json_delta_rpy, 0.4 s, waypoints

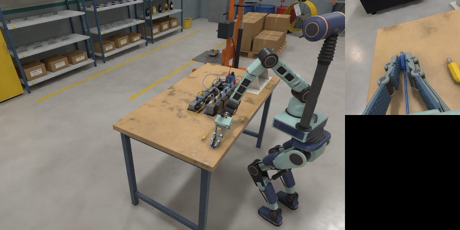R 206 582 21, -31 81 -50, 94 35 0, 13. Base. Camera -559 1472 944, 67 -51 -53, -62 -79 -2

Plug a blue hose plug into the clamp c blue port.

{"arm": {"position": {"x": 6.9, "y": -3.9, "z": 16.0}, "rotation": {"roll": -3.0, "pitch": -1.2, "yaw": 1.5}, "grip": 0.00}, "base": {"forward": -0.1, "left": 0.1, "turn_left": 0.0}}
